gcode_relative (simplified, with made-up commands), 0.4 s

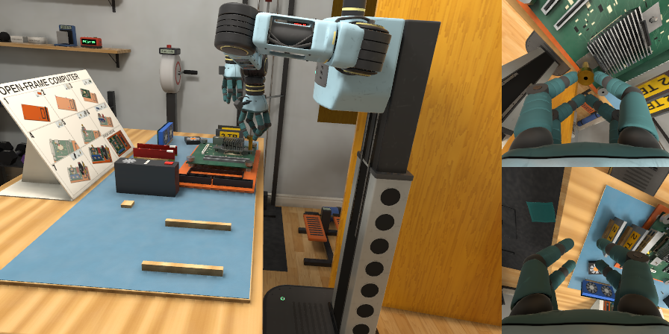R 399 -322 168, 0 1 -100, -34 94 1, 30, tips 19 -23 131, 19 23 131, -19 23 131, -19 -23 131. L 298 -76 100, -5 -7 -100, 78 -62 0, 18, tips 19 18 131, 19 -17 131, -19 -7 128, -19 7 127. Base. Camera 289 1030 396, 1 -94 -35, -100 -4 6

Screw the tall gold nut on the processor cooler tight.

T2 G91 G1 X-3.4 Y4.0 Z0.3 A-0.1 B0.1 C-16.7 S26.9
T2 M100 (thumb) 0.2 11.9 2.0
T2 M100 (index) 0.0 -15.1 3.4
T2 M100 (middle) 0.0 -7.0 1.4
T2 M100 (ring) 0.0 7.0 1.4
